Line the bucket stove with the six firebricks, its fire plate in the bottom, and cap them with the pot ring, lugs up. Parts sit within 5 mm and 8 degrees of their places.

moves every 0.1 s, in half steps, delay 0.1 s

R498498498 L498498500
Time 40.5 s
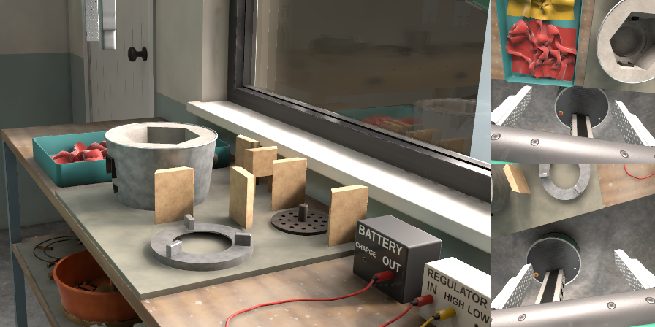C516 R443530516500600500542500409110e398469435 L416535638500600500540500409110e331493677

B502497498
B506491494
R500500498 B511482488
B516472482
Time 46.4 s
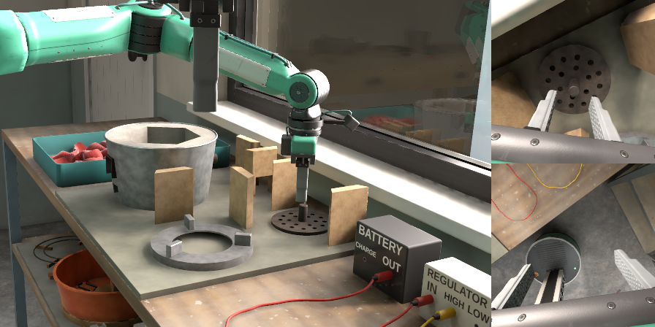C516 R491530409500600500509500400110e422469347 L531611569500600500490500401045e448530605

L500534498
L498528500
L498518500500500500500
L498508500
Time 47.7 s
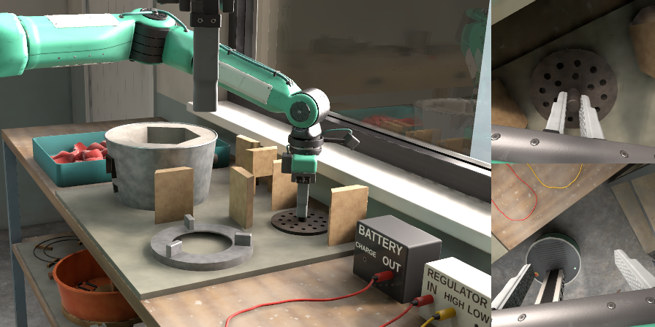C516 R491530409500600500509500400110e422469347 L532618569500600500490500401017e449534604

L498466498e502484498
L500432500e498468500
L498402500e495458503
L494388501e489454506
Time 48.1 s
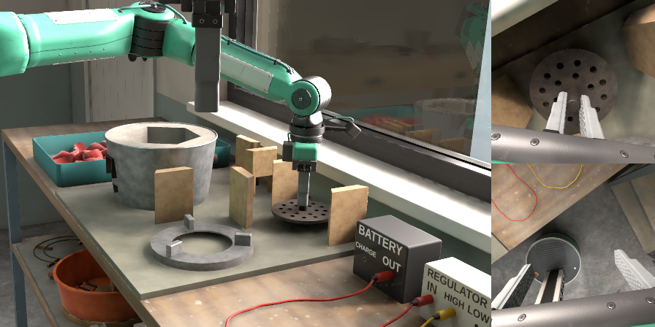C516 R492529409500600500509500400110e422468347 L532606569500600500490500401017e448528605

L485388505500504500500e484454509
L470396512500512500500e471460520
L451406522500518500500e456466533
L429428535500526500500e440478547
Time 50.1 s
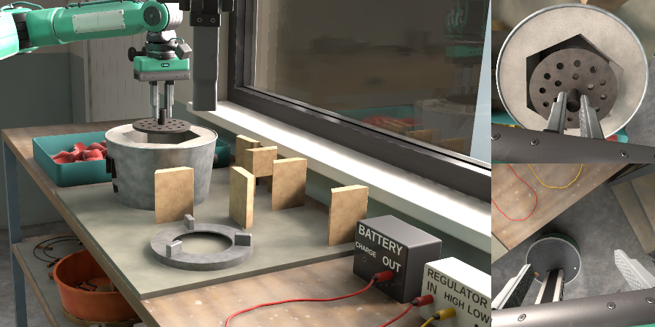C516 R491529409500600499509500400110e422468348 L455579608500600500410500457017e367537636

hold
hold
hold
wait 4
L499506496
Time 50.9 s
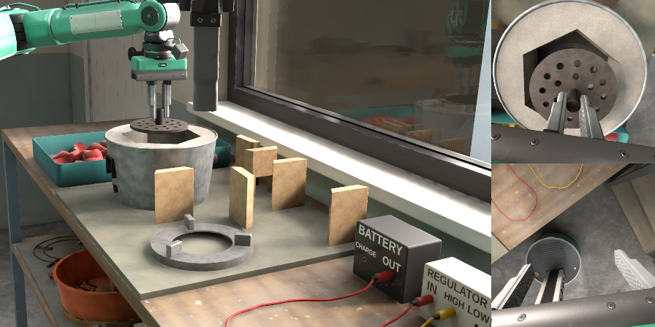C516 R491529409500600499509499400110e422468348 L454579609500600500409499458017e366538636

L502518498502500500500
L502528500
L502532498
L500534498
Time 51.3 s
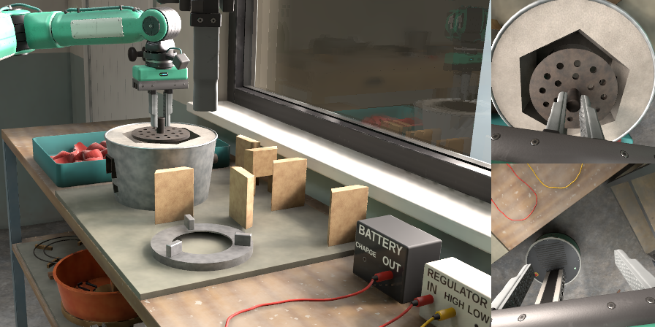C516 R491529409500600499509499400110e422468348 L455586609500600500409500458017e366538636

L500532498
L498530498
L498528498
L497526496
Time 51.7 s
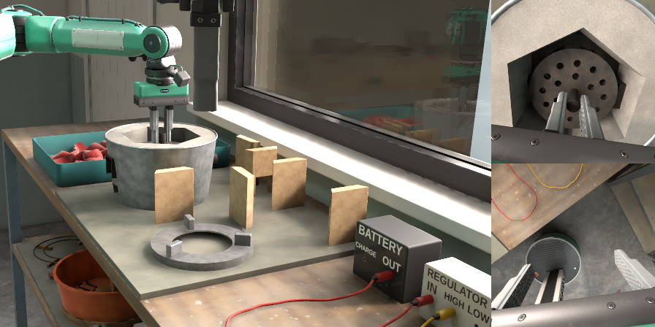C516 R491529409500600499509499400110e422468348 L455594609500600500409500458017e366538636

L497524496
L497518496
L498512498
L498504498
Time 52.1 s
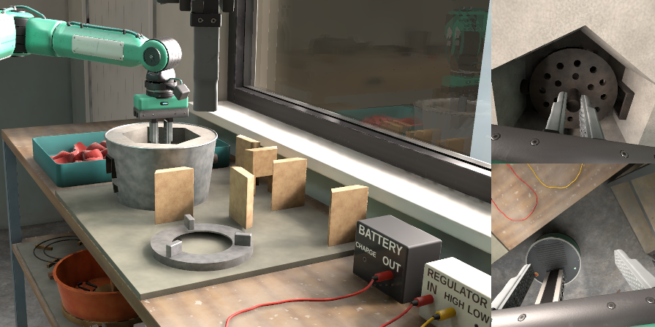C516 R491529409500600499509499400110e422468348 L455600609500600500409500458017e366538636

hold
hold
L499496496
L499502496502500498500
L498504498
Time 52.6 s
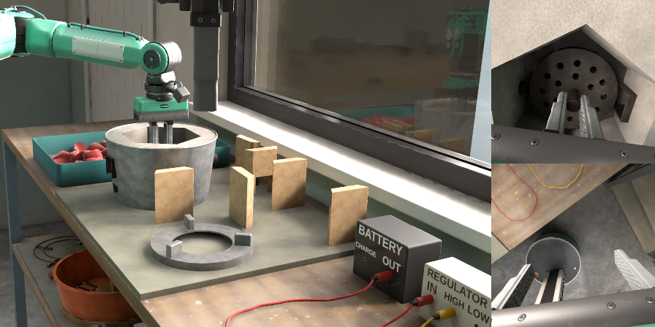C516 R491529409500600499509500400110e422468348 L456601609500600500409500458017e366538636

L498504498
L498504498
L498506498
L499504496
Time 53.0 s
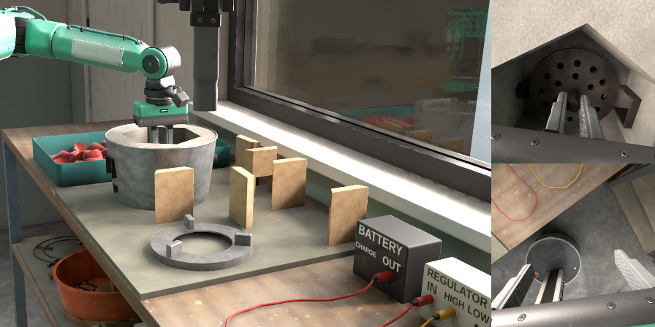C516 R491529409500600499509499400110e422468348 L455604609501600501409501458017e366538636

L499502496
hold
hold
L498500498502500500521
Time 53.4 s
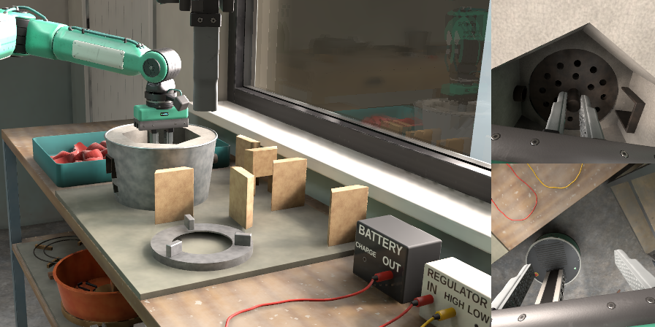C516 R491529409500600499509500400110e422468348 L456605609500600500409500458017e367538636

hold
L498500498
hold
L498496498
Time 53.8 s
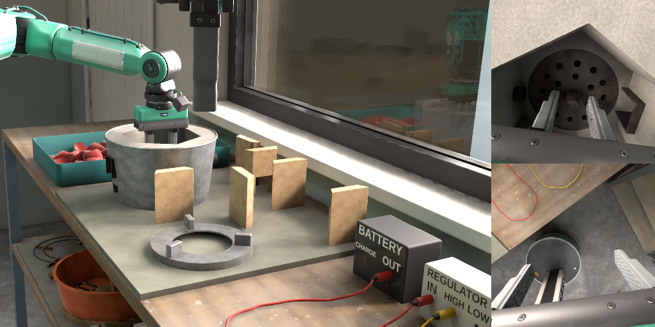C516 R491530409500600500509500400110e422468348 L456605608500600501409501458038e367538636

L498484498
L498468498500500500506
L500440498
L503420495
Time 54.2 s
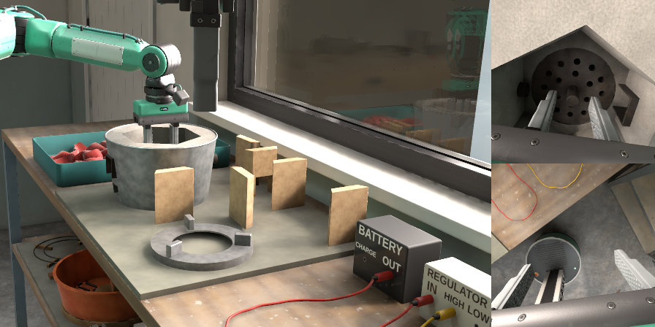C516 R491530409500600499509500400110e422468348 L456598608500600501409501458044e366538636

L517418482
L534430467
L555454450
Re500500502 L573478436e597458497
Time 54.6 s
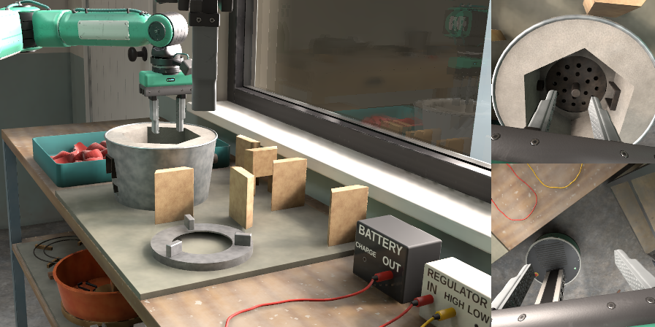C516 R491529409500600499509499400110e422468348 L463584602500600501409501458044e376534636

L580492431
L580494431
L577500427498500500500
L580500429
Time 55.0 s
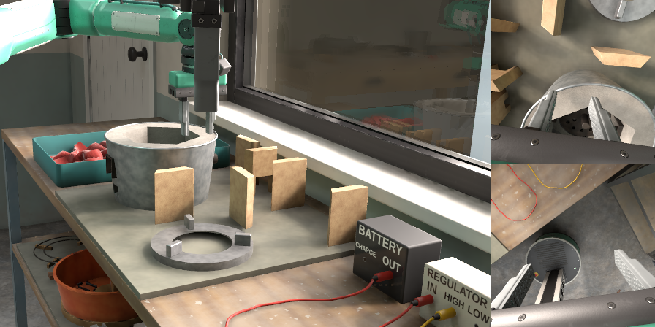C516 R491530409500600499509499400110e422468348 L481583586499600501409500458044e400525633

L580502431e601468463
L574510434
L558528445
L541542461
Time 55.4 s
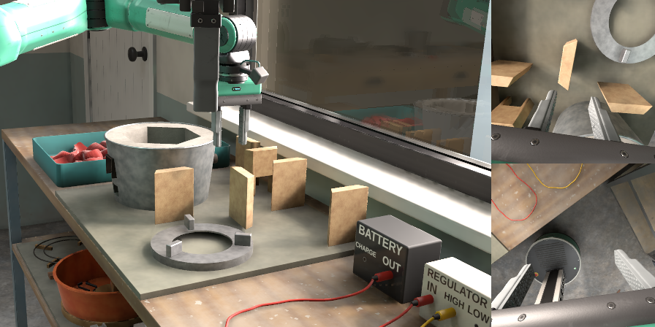C516 R492530409500600500509500400110e422468348 L497587572499600501409499458044e420520624

L521538482
L507526493
L500512498
hold
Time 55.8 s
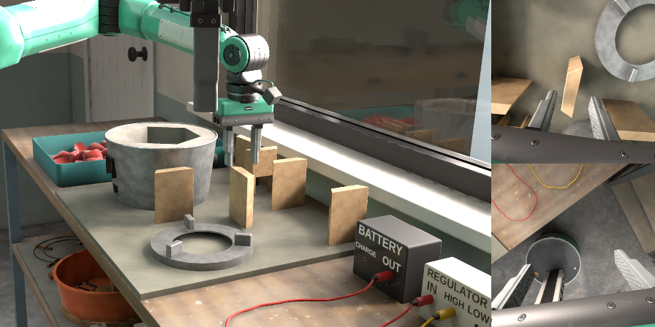C516 R491529409500600500509500400110e422468348 L500593569500600500409500458044e425522622

hold
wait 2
L498498500
L498498502
hold
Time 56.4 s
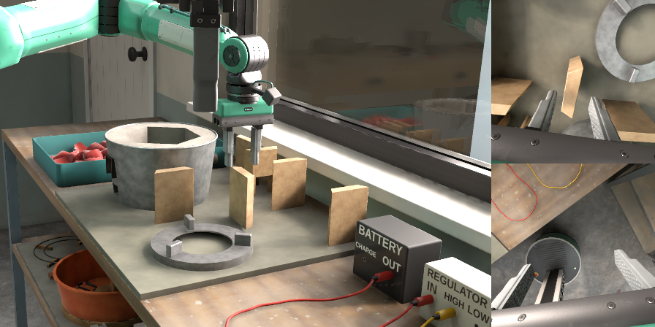C516 R491530409500600500509500400110e422468348 L500593570500600500409500458044e424522622

hold
hold
L498508500
L500520500
L502528500
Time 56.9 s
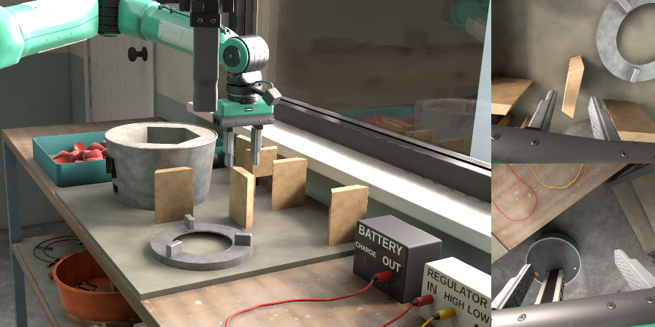C516 R491530409500600500509500400110e422468348 L500595570500600500409500458044e425523622

L502532500
L498526500e507504496
L496518499
L498506498
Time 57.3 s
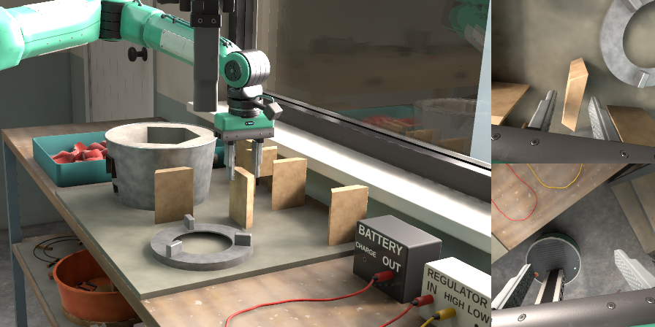C516 R491530409500600500509500400110e422468348 L501601570500600500409500458044e426525622

hold
hold
L498498500500500498460
L498498500500500498460
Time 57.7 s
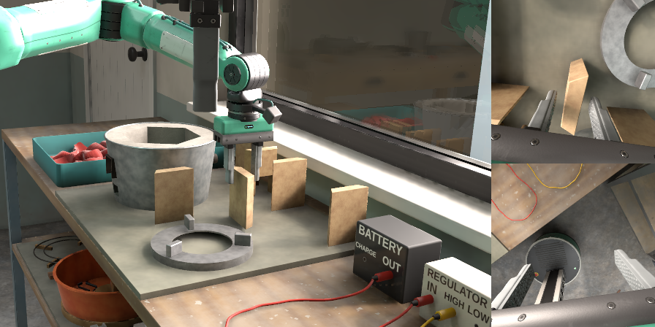C516 R491530409500600500509500400110e422468348 L501602570500600500409500458044e426525622

L498498498500500500460
hold
hold
hold
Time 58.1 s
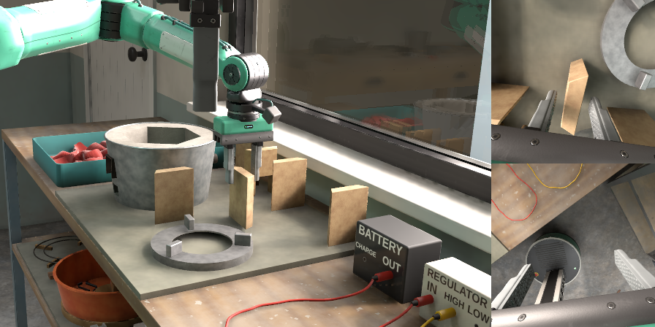C516 R491530409500600500509500400110e422468348 L501602570500600500409500458038e426525622

L498498500500500500462
hold
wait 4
L498486498
L498470498
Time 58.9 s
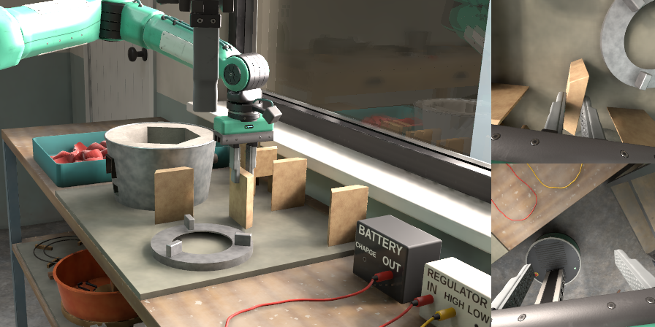C516 R491530409500600500509500400110e422468348 L501602570500600500409500458019e426525622

L498444498
L496420501
L489404506500504500500e484468503
L480400512500508500500e477470507
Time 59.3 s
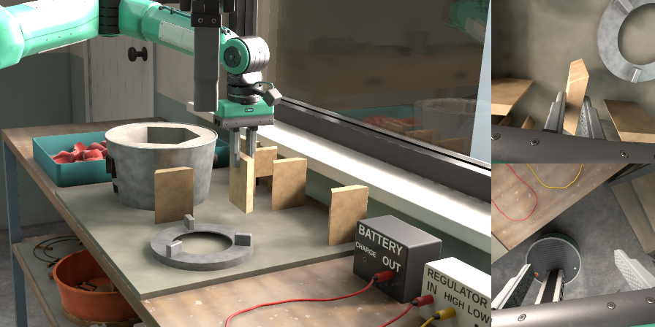C516 R491530409500600500509500400110e422468348 L500589570500600500409500458019e422520623

L469404520500514500500e466478513
L459412531500520500500e456482517
L448420537500524500500e447488521
L439428543500526500500e438500525
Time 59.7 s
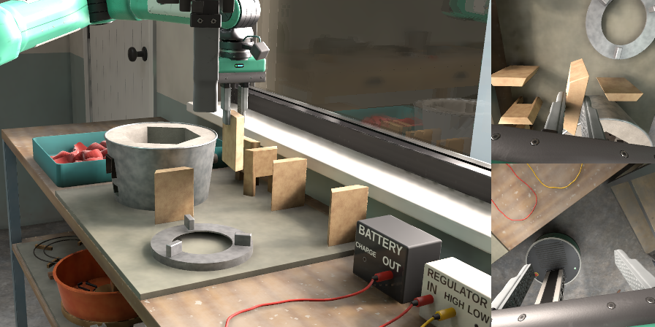C516 R491530409500600500509500400110e422468348 L493569576500600500405500470019e412516627

L433440550500530500500e432510526
L429454553500534500500e429518524
L426472556500534500500e425526523
L424486556500534500500
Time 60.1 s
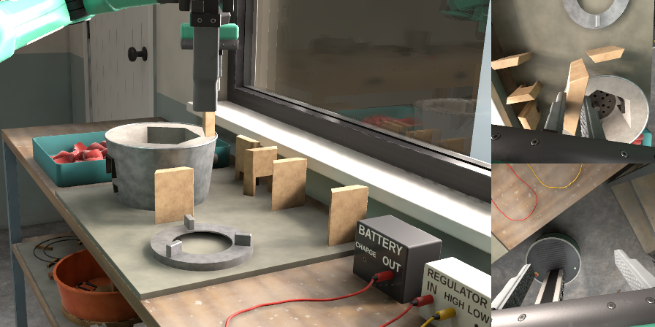C516 R491530409500600500509500400110e422468348 L479557587501600500400501493019e395520633

L422494559500536502500
L422500559500536502500
L422504557500536500500
L424508556500536500500
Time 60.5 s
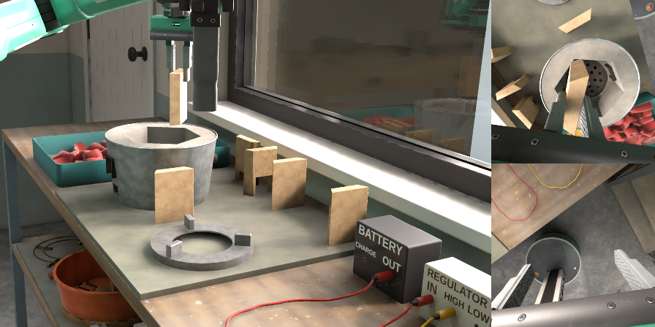C516 R491529409500600500509500400110e422468348 L462557601500600500402500520019e377531636

L425512554500534500500
L432514548502532500500
L443514540502526502500
L457514531500520502500
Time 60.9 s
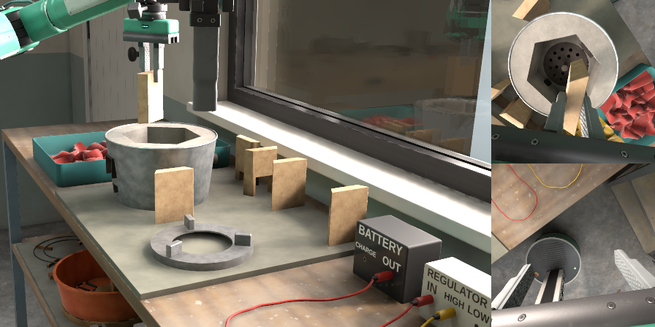C516 R491529409500600500509500400110e422468348 L447560613501600500410501544019e362540635

L471512518500512500500
L484506509500506500500
L492500502500504500500
hold
